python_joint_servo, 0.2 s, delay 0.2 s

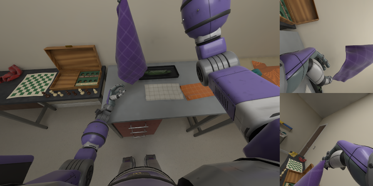R joints 73 17 -23 84 86 -69 -25, 533 14 1349, 24 63 -74, 26 70 67, 0, tips 16 48 124, 28 50 126, 7 52 126, -10 43 56. L joints 9 5 -5 65 146 -50 -39, 450 71 951, 28 -89 37, -95 -31 -1, 26, tips 15 -26 124, 24 -67 125, 6 -67 125, -10 -40 66. Torso joints 541. Base. Head -5 55. Camera 73 -6 1425, 57 -5 -82, -9 -100 0
right.servo_j([1.282, 0.297, -0.393, 1.475, 1.492, -1.209, -0.443])
right.gripper.move(0.000)
right.move_thumb(0.016, 0.048, 0.124)
right.move_index(0.028, 0.050, 0.126)
right.move_middle(0.007, 0.052, 0.126)
right.move_ring(-0.010, 0.043, 0.056)
left.servo_j([0.157, 0.081, -0.082, 1.142, 2.543, -0.874, -0.681])
left.gripper.move(0.026)
left.move_thumb(0.015, -0.026, 0.124)
left.move_index(0.024, -0.067, 0.125)
left.move_middle(0.006, -0.067, 0.125)
left.move_ring(-0.010, -0.040, 0.066)
torso.move(0.541)
base.move(0.000, 0.000, 0.000)
head.move(-0.086, 0.958)

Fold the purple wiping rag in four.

right.servo_j([1.280, 0.296, -0.394, 1.473, 1.491, -1.208, -0.444])
right.move_thumb(0.018, 0.076, 0.110)
right.move_index(0.019, 0.035, 0.119)
right.move_middle(0.005, 0.038, 0.118)
right.move_ring(-0.010, 0.042, 0.056)
left.servo_j([0.121, -0.024, -0.088, 1.187, 2.595, -0.805, -0.809])
left.move_middle(0.006, -0.066, 0.125)
left.move_ring(-0.010, -0.041, 0.065)
